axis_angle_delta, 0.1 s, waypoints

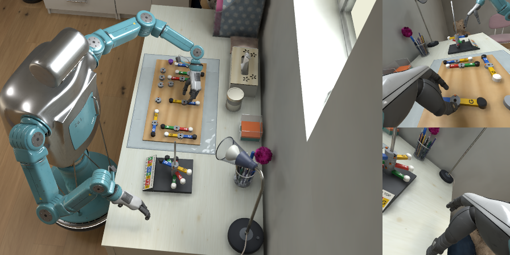R 492 -263 118, 0 0 -100, 100 0 0, 96, tips 15 -12 123, 21 106 124, 4 106 125. L 469 390 57, -30 -30 -91, -70 71 0, 23, tips 15 -21 124, 15 -73 126, 6 -43 74. Base. Camera 877 -816 1630, -17 54 -82, 94 34 3

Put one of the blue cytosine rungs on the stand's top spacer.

right position: 0.0 0.0 0.1; rotation: -0.02 0.91 -0.41 0.2
left position: -0.2 -0.3 -0.8; rotation: -0.50 0.00 0.87 0.5; gripper: 2.3; thumb: 0.0 0.1 0.0; index: 0.0 0.0 0.0; middle: 0.0 0.0 0.0
base: 0.0 0.0 0.0
